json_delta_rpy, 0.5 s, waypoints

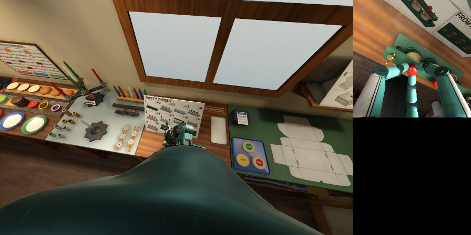R 353 80 112, 0 0 -100, 3 -100 0, 19, tips 0 -18 152, 15 9 152, -16 9 152. Base. Camera 97 11 887, 50 9 -86, 17 -99 0

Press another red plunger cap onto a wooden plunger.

{"arm": {"position": {"x": 0.2, "y": 0.0, "z": 2.9}, "rotation": {"roll": 0.0, "pitch": -0.1, "yaw": 0.0}, "grip": 0.03, "thumb": {"thumb_x": 0.0, "thumb_y": 9.8, "thumb_z": -4.2}, "index": {"index_x": -11.7, "index_y": -6.8, "index_z": -6.1}, "middle": {"middle_x": 12.0, "middle_y": -9.0, "middle_z": -7.0}}}
